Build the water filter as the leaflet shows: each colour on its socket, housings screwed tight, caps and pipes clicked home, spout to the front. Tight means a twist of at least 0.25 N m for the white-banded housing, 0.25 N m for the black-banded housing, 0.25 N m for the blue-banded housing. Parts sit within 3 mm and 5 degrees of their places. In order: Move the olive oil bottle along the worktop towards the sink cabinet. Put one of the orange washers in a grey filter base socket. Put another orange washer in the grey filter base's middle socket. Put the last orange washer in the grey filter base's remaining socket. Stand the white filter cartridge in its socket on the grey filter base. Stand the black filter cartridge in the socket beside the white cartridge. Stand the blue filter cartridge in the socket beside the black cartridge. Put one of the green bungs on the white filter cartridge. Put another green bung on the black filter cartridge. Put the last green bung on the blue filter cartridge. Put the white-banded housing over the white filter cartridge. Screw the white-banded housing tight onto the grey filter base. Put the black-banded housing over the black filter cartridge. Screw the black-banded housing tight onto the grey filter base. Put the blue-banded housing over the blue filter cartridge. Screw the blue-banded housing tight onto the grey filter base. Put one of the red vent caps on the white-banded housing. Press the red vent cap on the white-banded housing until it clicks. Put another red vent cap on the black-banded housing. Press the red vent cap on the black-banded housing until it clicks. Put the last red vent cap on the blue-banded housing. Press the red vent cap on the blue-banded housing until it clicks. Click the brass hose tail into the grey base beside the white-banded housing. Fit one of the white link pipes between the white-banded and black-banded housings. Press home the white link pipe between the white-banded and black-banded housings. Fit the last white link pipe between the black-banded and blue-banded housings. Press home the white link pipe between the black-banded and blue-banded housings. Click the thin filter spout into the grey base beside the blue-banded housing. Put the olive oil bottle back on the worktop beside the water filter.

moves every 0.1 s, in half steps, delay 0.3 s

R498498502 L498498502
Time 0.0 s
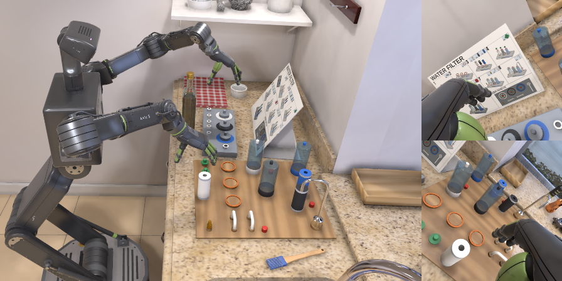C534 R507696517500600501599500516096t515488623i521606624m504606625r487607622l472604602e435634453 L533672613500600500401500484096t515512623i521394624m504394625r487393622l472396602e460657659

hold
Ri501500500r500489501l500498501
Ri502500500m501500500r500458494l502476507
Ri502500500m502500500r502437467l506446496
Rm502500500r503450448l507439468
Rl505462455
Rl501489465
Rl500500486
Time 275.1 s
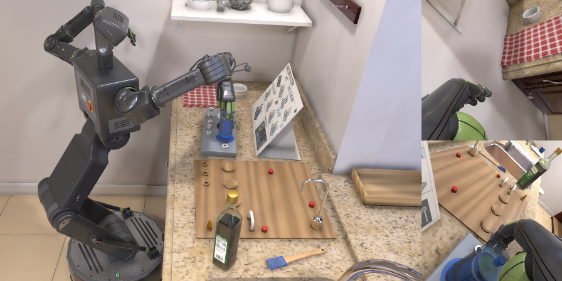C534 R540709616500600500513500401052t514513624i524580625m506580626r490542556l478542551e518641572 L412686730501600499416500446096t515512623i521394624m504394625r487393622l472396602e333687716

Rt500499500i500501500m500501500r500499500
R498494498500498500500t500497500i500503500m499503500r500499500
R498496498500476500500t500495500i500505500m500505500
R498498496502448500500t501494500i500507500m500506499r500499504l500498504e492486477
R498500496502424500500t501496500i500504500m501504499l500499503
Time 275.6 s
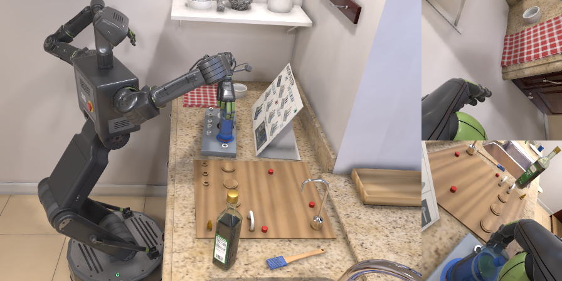C534 R540709616500600500512500401055t513511625i524581626m506581626r490542556l478542551e518641572 L412686729501600499416500446096t515512623i521394624m504394625r487393622l472396602e333687716

R498500496500406500500t501499500i500501500r500499507l501498505
R498500496500398500500l501499502
R500498498502400500500r500500504l500500502e491508419
R498498498500398500500r500500502l500500502e496530407
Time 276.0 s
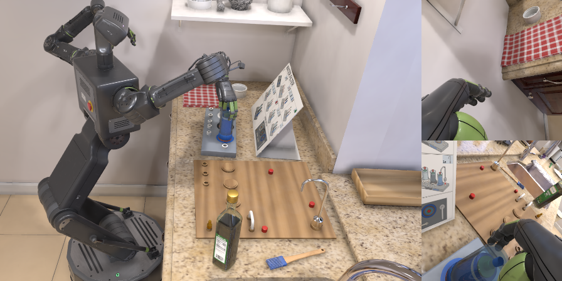C534 R540708617500600501554501416067t514506625i524588626m506587625r490541560l478541554e517639564 L412686730501600499416500446096t515512623i521394624m504394625r487393622l472396602e333687716

R498500498500398500500r500500502
R500500496500398500500l500500502
R500500496500398500500l500500502
R500500498502400500500
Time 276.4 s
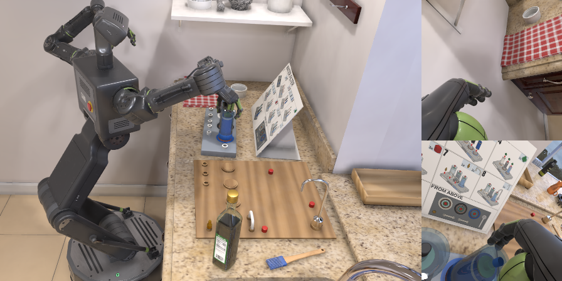C534 R540708616500600501597500477066t514507625i524587626m506587625r490540565l478540557e516645544 L412686729501600499416500446096t515512623i521394624m504394625r487393622l472396602e333687716

R500500498502402500500
R500500498500408500500l501499501
R500500498500412500500
R502500500502414500500
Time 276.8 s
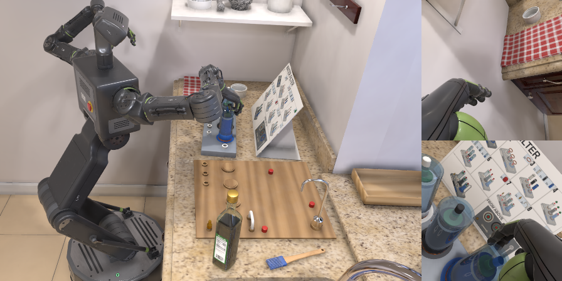C534 R540708616500600501586500551066t514507625i524587626m506587625r490540566l478540559e512659525 L412686729501600499416500446096t515512623i521394624m504394625r487393622l472396602e333687716

R502500500502414500500
R502500498500414500500e519532514
R500500498500408500500
R500500498500406500500
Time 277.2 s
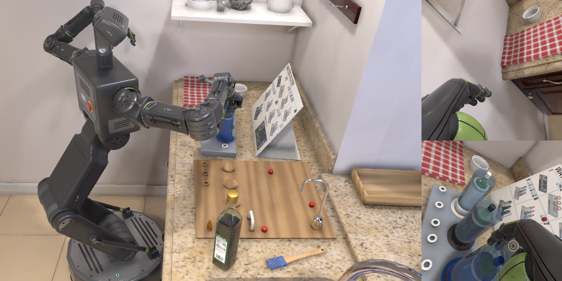C534 R540708616500600501536499593066t514507625i524587626m506587625r490540566l479539560e511665521 L412686729501600499416500446096t515512623i521394624m504394625r487393622l472396602e333687716

R500498500500416500500
R498498500500434500500
R498498500502464500500
hold
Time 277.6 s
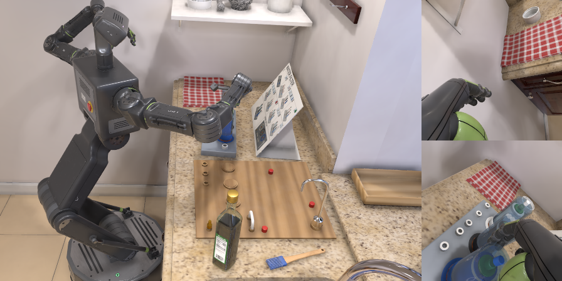C534 R540708616500600501470499595066t514507625i524587626m506587625r490540566l479539560e518669529 L412686729501600499416500446096t515512623i521394624m504394625r487393622l472396602e333687716

R500500498500498498500
hold
hold
R500500498498502500500t501504500i500496500m500495500
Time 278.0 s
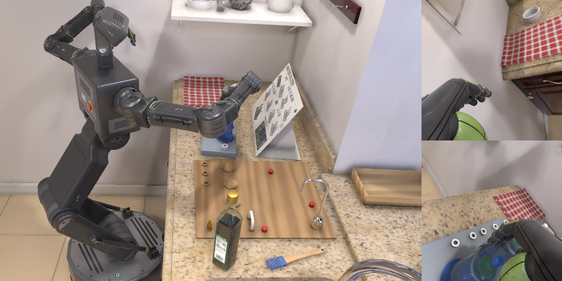C534 R540708616500600501448499586066t514507625i524587626m506587625r490540566l479539560e520669532 L412686729501600499416500446096t515512623i521394624m504394625r487393622l472396602e333687716

R502502498498504502500
R500500498498506500500t500504500i500496500m500495500
R500500498500510500500t500504500i500496500m500495500
R500498498500528500500t500504500i500495500m500495500
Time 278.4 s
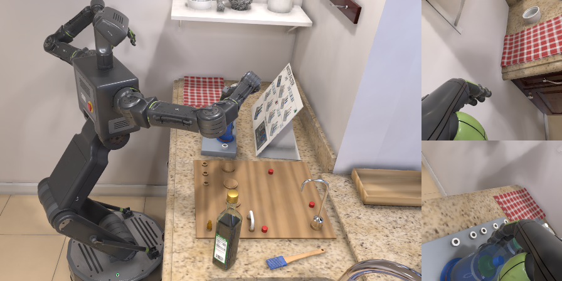C534 R540708616500600500449500586062t515508625i524585626m506585625r490540566l479539560e520669533 L412686729501600499416500446096t515512623i521394624m504394625r487393622l472396602e333687716

R498498498500550500500t500504500i500501500m499500500
R500498498500572498500i500499500m500498500
R500498498500586498500t501511499i499495500m500494499r500500498l500500498e471494457
R498498498500592500500t502518498i499490499m500490498r500500497
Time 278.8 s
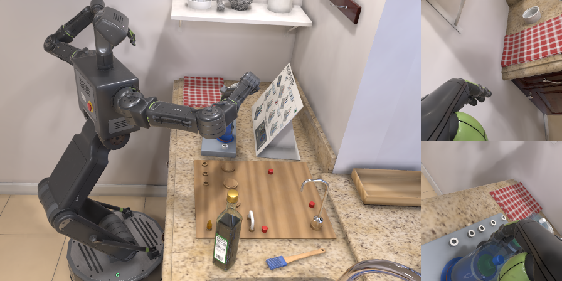C534 R540709616500600500464500593055t515512625i524581626m506581625r490540566l479539560e517670528 L412686729501600499416500446096t515512623i521394624m504394625r487393622l472396602e333687716

R498498500500590500500t502519497i499490499m500490498l501500497
R498498500500588500500t503520496i499488498m500488497r500500497
R498496500500588500500r500500497l501501497
R500496502500590500500t503520497r500500497e511466527
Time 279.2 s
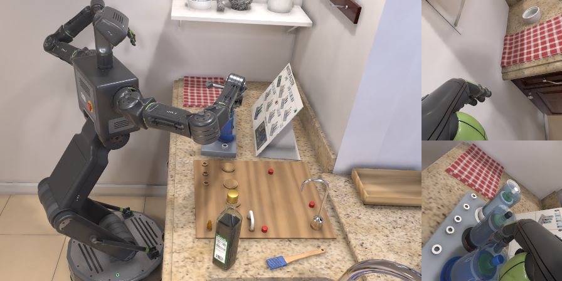C534 R540709616500600500526501597053t514514625i524581626m506581625r490540564l479539558e512669521 L412686729501600499416500446096t515512623i521394624m504394625r487393622l472396602e333687716

R500496502500596500500r500500497l500500498
R498494502498602498500i499490499r500500497l500500498
R500494502498602498500
R500494502498602500500e528448596
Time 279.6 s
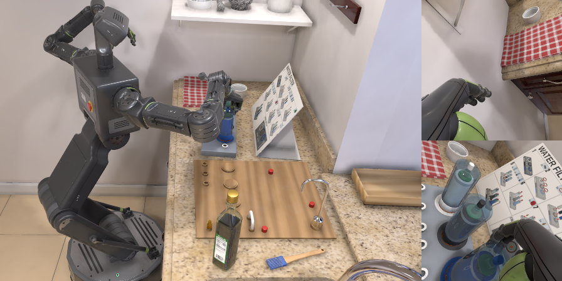C534 R540709616499600500580501559052t514513624i524580625m506580625r490540560l479540555e514663526 L412686729501600499416500446096t515512623i521394624m504394625r487393622l472396602e333687716

R502494502498604500500t504522497r499501498l500501498
R502494502498604498500e517462600
R502494500498604498500e505454599
R502494500498602500500r500502499l500501499e492446594
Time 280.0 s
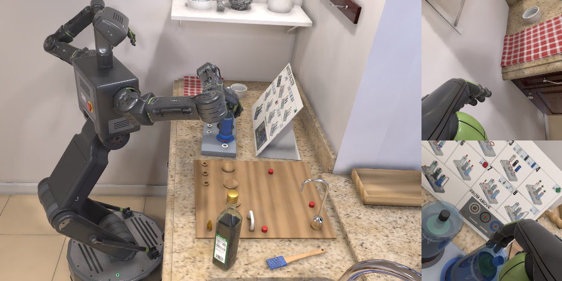C534 R540709616499600501599501487052t514513624i524580625m506579625r491540558l479540553e520653545 L412686729501600499416500446096t515512623i521394624m504394625r487393622l472396602e333687716

R502494500498604500500e489456587
R504494500498600500500e490472575
R504494498498582500500e492482555
R504492498498560500500e489482541
